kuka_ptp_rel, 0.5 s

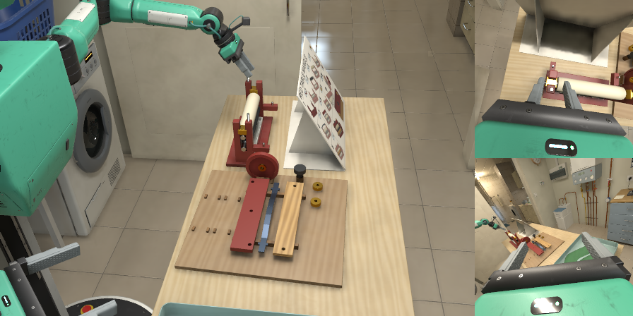R joints -5 47 51 125 -68 74 -20, 429 -426 445, 69 71 -16, 70 -70 -11, 110. L joints 89 99 -99 98 -90 48 -3, 505 671 208, 55 -1 -84, -2 -100 0, 38. Torso joints 705. Base. Camera 737 -846 984, -15 79 -60, 99 14 -7

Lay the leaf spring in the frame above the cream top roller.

R: PTP_REL {A1 -0.20, A2 -0.38, A3 -0.08, A4 0.03, A5 -0.14, A6 0.04, A7 -0.37}
L: PTP_REL {A1 9.04, A2 0.04, A3 4.40, A4 7.89, A5 2.31, A6 17.03, A7 -4.30}
L: GRIP(35.0)
SET_torso({t1 3.0})
